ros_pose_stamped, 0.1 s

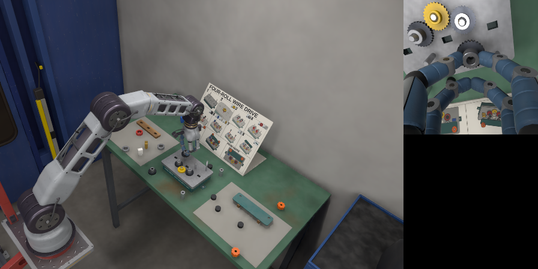R 947 -84 111, 1 0 -100, 27 96 0, 14, tips 19 -14 147, 18 16 147, -18 6 143, -18 -6 143. Base. Camera 125 -819 1156, 59 48 -65, 69 -72 9
pose: {position: {x: 0.9467, y: -0.0841, z: 0.1107}, orientation: {x: 0.136, y: 0.991, z: 0.000, w: 0.006}}
gripper: {position: 0.0142}
thumb: {thumb_x: 0.0186, thumb_y: -0.0144, thumb_z: 0.1466}
index: {index_x: 0.0184, index_y: 0.0158, index_z: 0.1466}
middle: {middle_x: -0.0184, middle_y: 0.0055, middle_z: 0.1433}
ring: {ring_x: -0.0184, ring_y: -0.0055, ring_z: 0.1433}
base: {forward: 0.0000, left: 0.0000, turn_left: 0.000}

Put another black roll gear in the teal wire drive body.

pose: {position: {x: 0.9458, y: -0.0838, z: 0.1067}, orientation: {x: 0.136, y: 0.991, z: 0.000, w: 0.005}}
gripper: {position: 0.0004}
thumb: {thumb_x: 0.0186, thumb_y: 0.0017, thumb_z: 0.1398}
index: {index_x: 0.0184, index_y: -0.0079, index_z: 0.1358}
middle: {middle_x: -0.0184, middle_y: -0.0073, middle_z: 0.1366}
ring: {ring_x: -0.0184, ring_y: 0.0072, ring_z: 0.1367}
base: {forward: 0.0000, left: -0.0001, turn_left: 0.000}
